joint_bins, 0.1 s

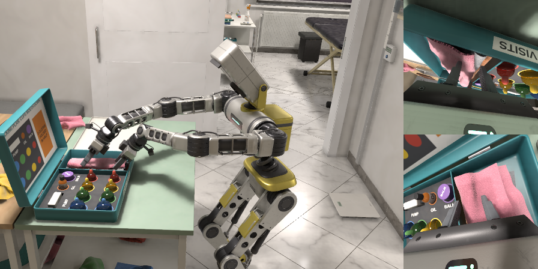R joints 84 14 -84 41 -118 55 58, 737 -162 65, 62 0 -78, -32 -91 -25, 48. L joints 92 -3 -102 61 -111 52 -122, 608 -115 63, 56 -26 -78, 32 94 -9, 40. Torso joints 331. Base. Camera 811 1433 955, -32 -84 -43, -94 33 5

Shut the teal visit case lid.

129 125 128 125 129 129 127 111 130 130 129 130 129 129 127 93 128 128 128 128
